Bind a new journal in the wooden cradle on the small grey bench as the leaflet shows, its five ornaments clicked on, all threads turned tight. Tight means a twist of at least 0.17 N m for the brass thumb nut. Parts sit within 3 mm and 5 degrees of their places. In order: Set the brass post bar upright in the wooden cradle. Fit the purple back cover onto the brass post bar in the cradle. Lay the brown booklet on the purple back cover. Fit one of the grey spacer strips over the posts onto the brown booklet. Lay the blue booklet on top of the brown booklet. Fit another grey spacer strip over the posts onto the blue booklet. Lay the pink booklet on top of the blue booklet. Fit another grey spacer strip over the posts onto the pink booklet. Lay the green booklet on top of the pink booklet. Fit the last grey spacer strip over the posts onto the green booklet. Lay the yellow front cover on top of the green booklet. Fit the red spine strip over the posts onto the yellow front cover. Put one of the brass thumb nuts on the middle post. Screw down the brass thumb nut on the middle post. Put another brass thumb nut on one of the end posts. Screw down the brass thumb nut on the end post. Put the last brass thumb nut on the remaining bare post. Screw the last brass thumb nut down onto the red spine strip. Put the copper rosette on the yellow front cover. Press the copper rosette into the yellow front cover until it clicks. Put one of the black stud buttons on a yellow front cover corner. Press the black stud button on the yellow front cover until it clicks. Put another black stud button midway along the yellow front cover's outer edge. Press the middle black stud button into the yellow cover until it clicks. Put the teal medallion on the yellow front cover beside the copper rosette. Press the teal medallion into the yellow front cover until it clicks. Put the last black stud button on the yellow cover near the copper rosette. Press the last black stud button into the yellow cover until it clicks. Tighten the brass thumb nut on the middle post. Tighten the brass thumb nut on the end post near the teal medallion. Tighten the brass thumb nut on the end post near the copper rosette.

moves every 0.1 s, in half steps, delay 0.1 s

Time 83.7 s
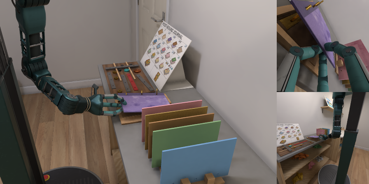C529 R482643476596520522529451418000t500494649i510506652m495503651e387604494

hold
Rt500518488i471483478m526485478
Rt500506496i489494494m510494494
Rt500499500i500500501m499500500
Rt500499500i501500500
Rt500499499i501500499m499501499
Rt500498500i501500499m499501499
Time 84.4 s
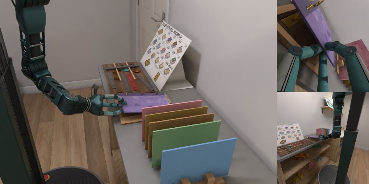C529 R482643476595520522529451418004t500492650i512507653m493504652e387604494

Rt500495500i503502499m494503499
Rt500494502i504502500m491505501
Rt500494502m490506501
Rt500495502i501501500m492505501
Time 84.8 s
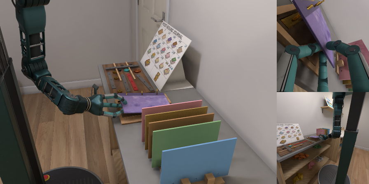C529 R482643476595520522529451418017t500485651i516509652m485508652e387604493

R501500498499500502500m494503501
R500502491497496510500
R499504484495492518500
R498506479494492521500m500500501
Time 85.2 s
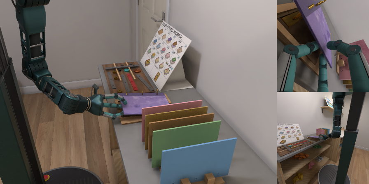C529 R482644475594525524533452419022t500482652i516509652m480511652e388605493

R495508479494494520500m503498500
R492508485495496513500m504498500
R488510489498496508500
R483510494
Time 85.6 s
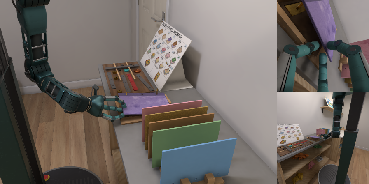C529 R481646472589536526542453422021t500482652i516509652m483510653e392606490

R481510493
R476506494
R475504492
R482502495
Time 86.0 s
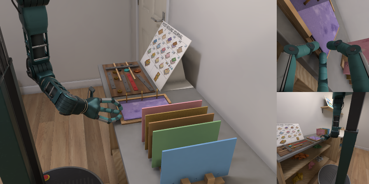C529 R476647470589537527543454422020t500482652i516509652m484510653e393606492

hold
hold
hold
R494484481488502494500t500497500i502501500m499501499
R490466459472502485500
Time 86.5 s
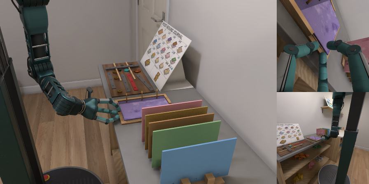C529 R475648470589537527543454422020t500482652i516509652m484509653e394606494

R498460429452500475500m499501500
R512462407436498467500
R528470388428492465500
R539478381426488464500
